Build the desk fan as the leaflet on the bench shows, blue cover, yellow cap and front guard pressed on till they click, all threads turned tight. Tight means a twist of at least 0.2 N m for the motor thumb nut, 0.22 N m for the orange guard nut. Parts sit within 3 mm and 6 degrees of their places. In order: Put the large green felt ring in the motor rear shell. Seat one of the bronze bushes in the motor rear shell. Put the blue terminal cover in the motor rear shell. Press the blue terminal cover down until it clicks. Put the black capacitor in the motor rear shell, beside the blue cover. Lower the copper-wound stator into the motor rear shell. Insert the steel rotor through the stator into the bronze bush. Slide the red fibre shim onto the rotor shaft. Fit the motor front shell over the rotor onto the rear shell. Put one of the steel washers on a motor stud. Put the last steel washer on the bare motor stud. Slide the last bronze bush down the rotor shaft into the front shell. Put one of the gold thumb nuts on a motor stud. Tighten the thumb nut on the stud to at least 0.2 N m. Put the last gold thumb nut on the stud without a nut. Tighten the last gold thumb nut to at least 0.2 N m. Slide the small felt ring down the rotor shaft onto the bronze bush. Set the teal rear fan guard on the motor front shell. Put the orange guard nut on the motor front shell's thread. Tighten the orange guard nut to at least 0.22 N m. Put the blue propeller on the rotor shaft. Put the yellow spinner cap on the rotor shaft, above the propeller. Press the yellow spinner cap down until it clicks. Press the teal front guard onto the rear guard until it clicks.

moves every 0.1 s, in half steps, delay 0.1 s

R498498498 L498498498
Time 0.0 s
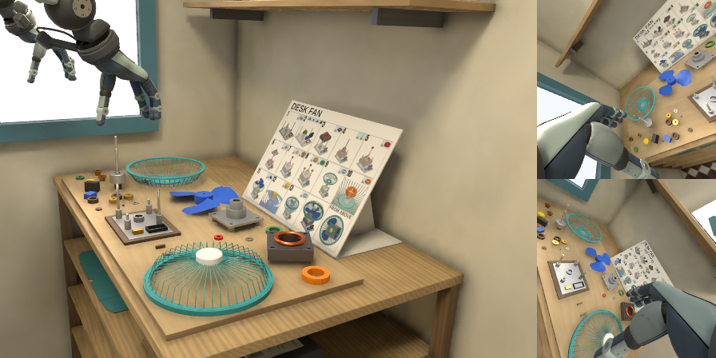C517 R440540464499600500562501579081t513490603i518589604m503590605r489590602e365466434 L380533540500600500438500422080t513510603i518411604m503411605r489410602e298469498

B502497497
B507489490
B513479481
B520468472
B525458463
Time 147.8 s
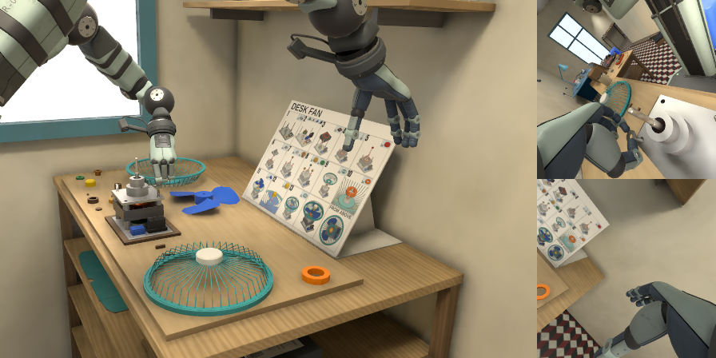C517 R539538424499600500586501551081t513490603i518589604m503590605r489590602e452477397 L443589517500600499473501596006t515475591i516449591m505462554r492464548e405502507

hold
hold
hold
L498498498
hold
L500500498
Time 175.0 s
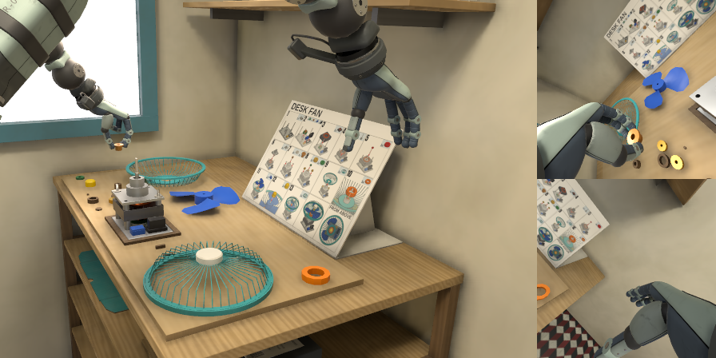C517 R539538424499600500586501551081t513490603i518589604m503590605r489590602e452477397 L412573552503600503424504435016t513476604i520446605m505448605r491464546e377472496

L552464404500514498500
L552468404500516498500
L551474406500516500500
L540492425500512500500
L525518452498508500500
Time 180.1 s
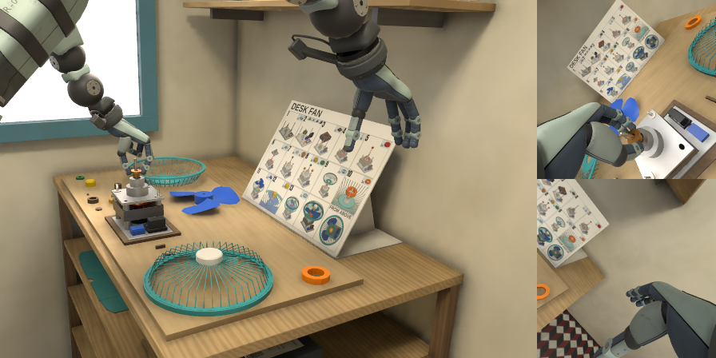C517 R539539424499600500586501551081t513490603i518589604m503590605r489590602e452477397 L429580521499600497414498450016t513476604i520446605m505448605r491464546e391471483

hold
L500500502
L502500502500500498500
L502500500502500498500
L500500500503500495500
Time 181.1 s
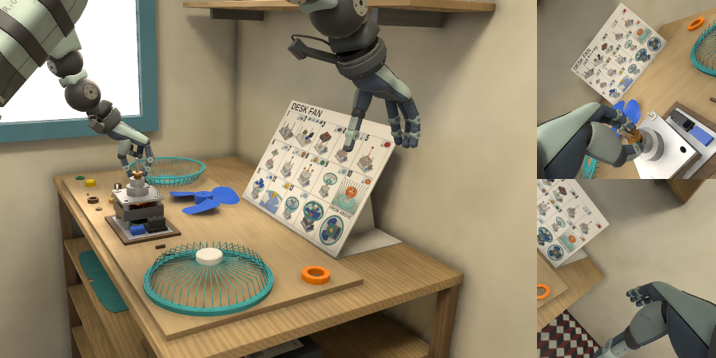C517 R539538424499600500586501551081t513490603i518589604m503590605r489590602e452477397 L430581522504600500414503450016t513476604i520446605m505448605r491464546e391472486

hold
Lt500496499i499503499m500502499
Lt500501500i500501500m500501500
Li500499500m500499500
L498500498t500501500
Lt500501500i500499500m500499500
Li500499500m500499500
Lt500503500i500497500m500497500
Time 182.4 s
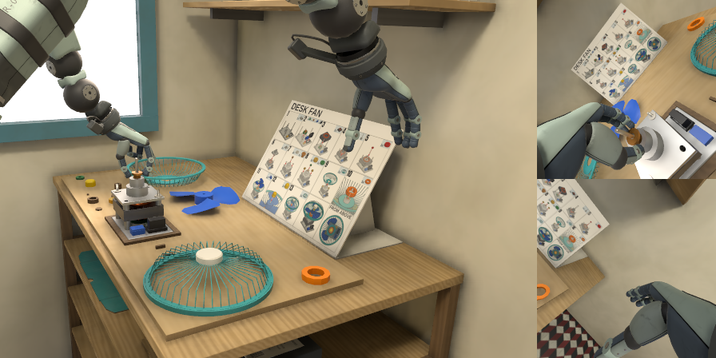C517 R539538424499600500586501551081t513490603i518589604m503590605r489590602e452477397 L430581521504600500414503450026t513480604i520441606m505442605r492465549e391472486

Lr500500504
hold
hold
L498490498
L498482498t500497500i500503500m500501500
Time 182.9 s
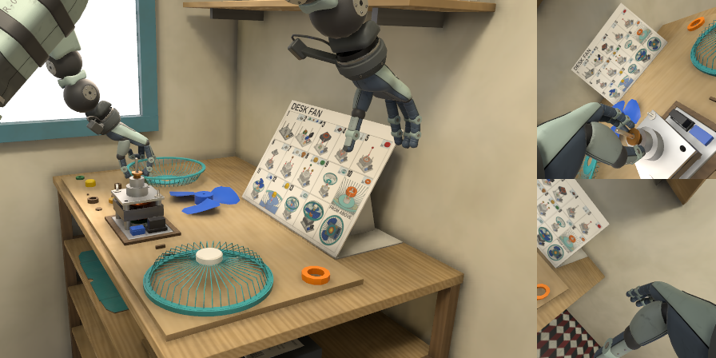C517 R539539424499600500586501551081t513490603i518589604m503590605r489590602e452477397 L430581521504600500414503450027t513481605i520441606m505441605r492466555e391472486

L499480496501500504500t500494500i500506500m500505500
L499486494502500508500t500494500i500506500m500508500
L501492496501500506500t500495500i500506500m500505500
Lt500495500i500505500m500505500
Lt500497499i499502499m500501499
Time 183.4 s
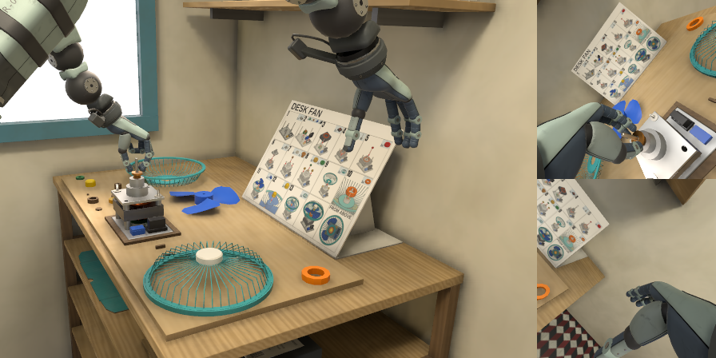C517 R539538424499600500586501551081t513490603i518589604m503590605r489590602e452477397 L430578521500600500414501450013t513474605i520448606m505448605r492466555e391470481

Lt500493498i499504499m500504499r500500499
L498500498t500499500i500501500m500499500r500500501
L498502498t500497499i500502500m500501500r500500499
Lt501494498i500503499m500503499r500500498
L500502498t501493498i499504499
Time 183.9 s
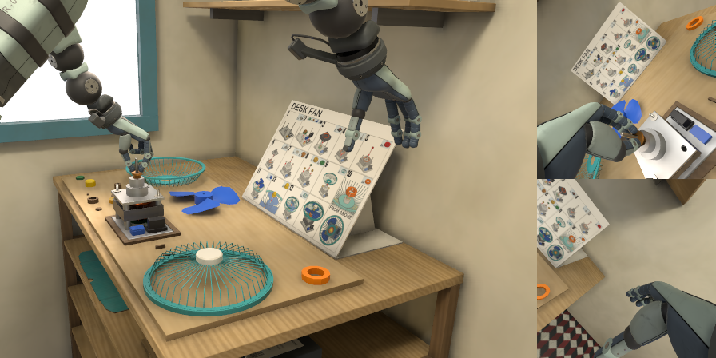C517 R539538424499600500586501551081t513490603i518589604m503590605r489590602e452477397 L430578521500600500414500450005t513469604i520452605m505450605r492466555e391470481

L500502498r500500498
Lt500497500r500500498
Lt500497499m500501500r500500498
Lr500500498
Lt500502501i501500500m500499501r500500498
L498506500t500504501i501499500m500498501r500499499
L498512500r500499501
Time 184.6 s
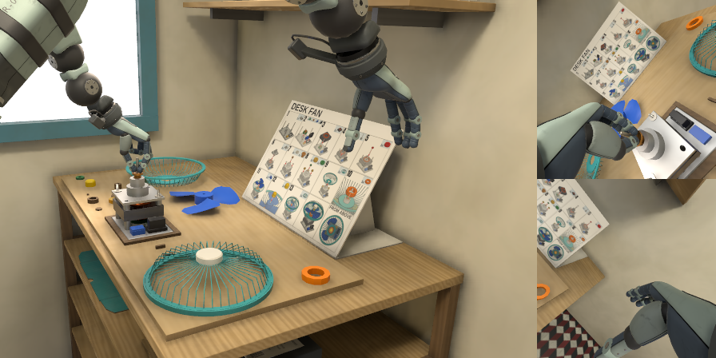C517 R539538424499600500586501551081t513490603i518589604m503590605r489590602e452477397 L430579521501600500414501450000t513466603i519454605m505453604r492466551e391470482

L498516498r500500502
L498522498t500500501i500499501m500499501r500500503
L496524501t500496499i500500501m500501500r500500501
L496528501t501494498i500501500r500499498
L496528501t500496499
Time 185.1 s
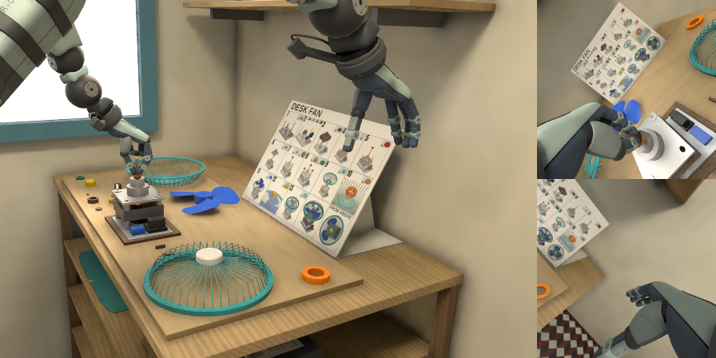C517 R539538424499600500586501551081t513490603i518589604m503590605r489590602e452477397 L430580521501600501414502450000t513468604i519456604m505454604r492466553e392471483

L496528501t500498500i500499501m500499501
L496530501t500499500i500498501
Lm500498501
L496532501t500500501i501497501r500501501
hold
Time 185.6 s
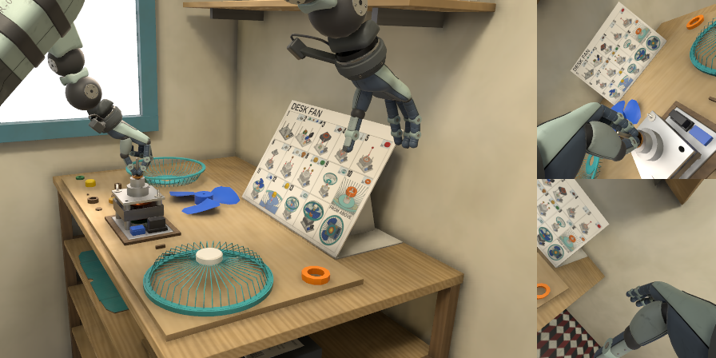C517 R539538423499600501586501551081t513490603i518589604m503590605r489590602e452477397 L430580521502600501414502450000t513467603i519457604m505454603r492465550e393472484

Lr500501502
L496534501t500501500
Li500497501
Lt500502501m500498502r500500501
Lt500499500i500498501m500499501
Lt500496500i500499501m500500501r500500499
L499504504500500500500r500499498
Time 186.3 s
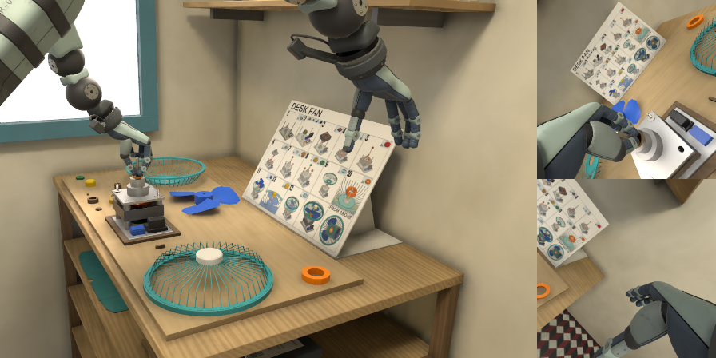C517 R539538423499600501586501551081t513490603i518589604m503590605r489590602e452477397 L430581521502600501414502450000t513467603i519457604m505454603r492466553e393472484

L496512503498500502500
L496522501t500497499r500500499
L493520497498500502500t500498499r500501500
L494518499t500500499m500499500r500501501
L496512499
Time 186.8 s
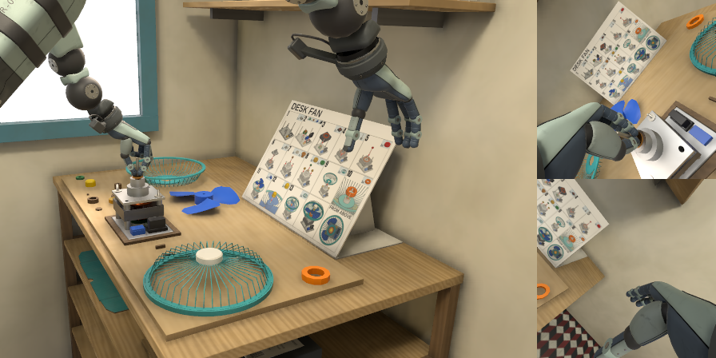C517 R539538423499600500586501551081t513490603i518589604m503590605r489590602e452477397 L430580521501600501414502450000t513468603i519456604m505454604r492466551e393472483

L494506499t500501500i500498500m500498500r500500501
Lm500497500
Lt500502500i500495500m500495500
Lt500507501i501489501m500492501r500500501
Lt500510501i501487501m500490502r500500502
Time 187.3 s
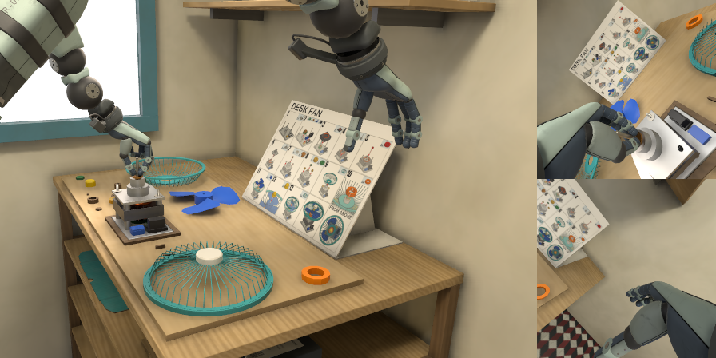C517 R539538424499600500586501551081t513490603i518589604m503590605r489590602e452477397 L430581521501600500414501450004t513469603i519454603m505451603r492466552e392471483

Lt500507501i501486502m501490503r500500503
Lt500497500i501497502m501498502
Li501500501m501501502
Lt500495500i500504500m500501502
Li500505500m500501502
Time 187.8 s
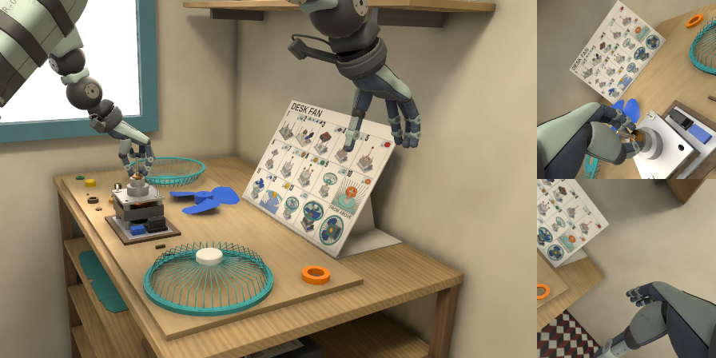C517 R539538424499600500586501551081t513490603i518589604m503590605r489590602e452477397 L430581521501600501414501450013t513473604i520446605m505449603r492466555e392471483

L495506497i500501500m500497502
L495512497t500495499i499502500m500500501r500500499
L495518497t501491498i499503499m500502500r500500497
L495522497
L496526499t501493498
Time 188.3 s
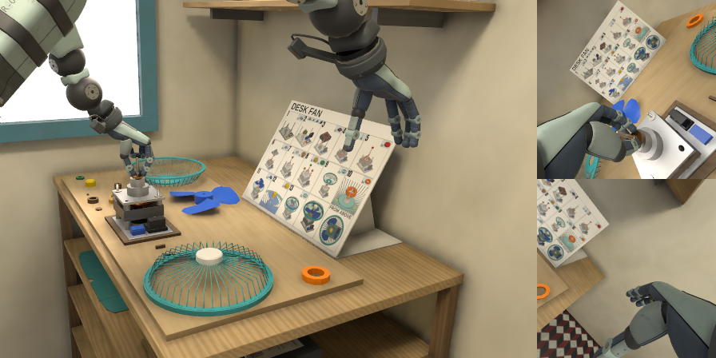C517 R539538424499600500586501551081t513490603i518589604m503590605r489590602e452477397 L430581521501600501414502450007t513470604i520449605m505451603r492466553e393471483

L496530499r500500498
L496530499r500500498
L495532497
Lr500500498
hold
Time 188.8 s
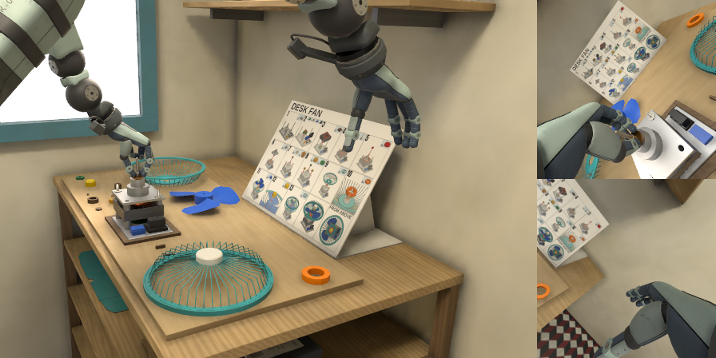C517 R539538423499600501586501551081t513490603i518589604m503590605r489590602e452477397 L430581521502600502414502449007t512470604i520449605m505451603r492466551e393472484

L496534499
Lr500499498
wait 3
Lr500499499
hold
hold
L495532497
hold
L496534499
hold
hold
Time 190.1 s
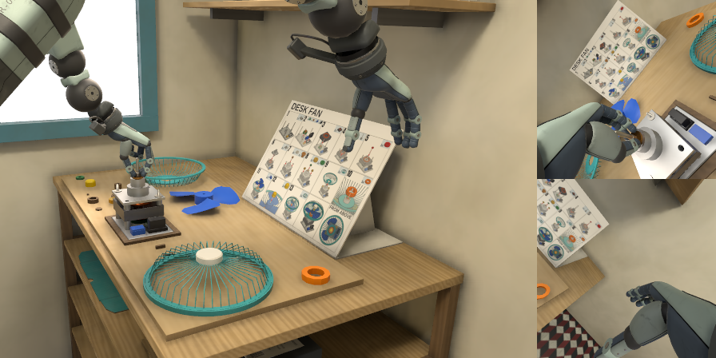C517 R539538423499600501586501551081t513490603i518589604m503590605r489590602e452477397 L430581521501600502414502450007t512470604i520449605m505451603r492464547e394472484

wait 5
L498508502498500500500
L496512499496500503500
L495508497t501497499i500501500m500499501r500501502
L495500495t500502500i500496500m500495501r500502505
L495492497t500507501i500495501m500494502r500501506
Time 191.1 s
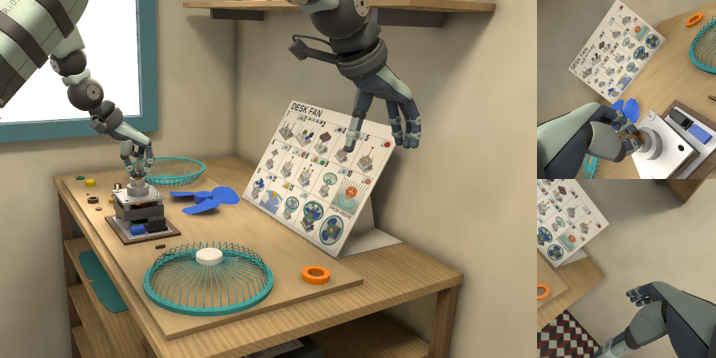C517 R539539424499600500586501551081t513490603i518589604m503590605r489590602e452477397 L430581521500600500414500450006t512470604i519450605m505451603r492464547e393472483

L496486499t500508501i500495501m500494502r500500506
L498486498r500500504
L497494496
hold
hold
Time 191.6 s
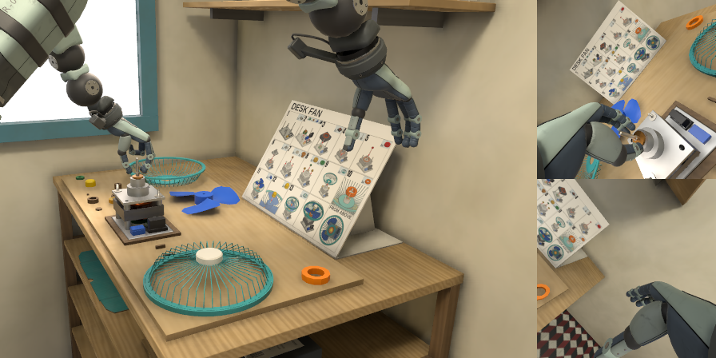C517 R539538424499600500586501551081t513490603i518589604m503590605r489590602e452477397 L430579521500600500414500450020t512477604i519445606m505444606r492466555e391470482

hold
hold
hold
L498500500
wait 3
L498482498
